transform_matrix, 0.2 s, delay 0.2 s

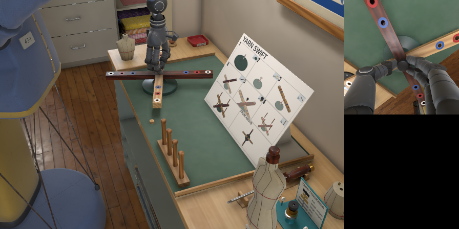R 584 144 109, 0 0 -100, -41 -91 0, 20, tips 0 -21 176, 15 20 177, -15 22 178. Camera 760 -1192 862, -8 80 -60, 100 8 -2
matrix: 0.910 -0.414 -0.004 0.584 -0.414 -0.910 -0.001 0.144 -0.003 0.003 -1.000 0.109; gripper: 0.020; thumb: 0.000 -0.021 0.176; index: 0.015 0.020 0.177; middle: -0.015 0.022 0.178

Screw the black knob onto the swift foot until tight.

matrix: 0.368 -0.930 -0.011 0.585 -0.930 -0.368 -0.002 0.143 -0.002 0.011 -1.000 0.109; gripper: 0.005; thumb: 0.000 -0.002 0.168; index: 0.015 0.007 0.172; middle: -0.015 0.004 0.172
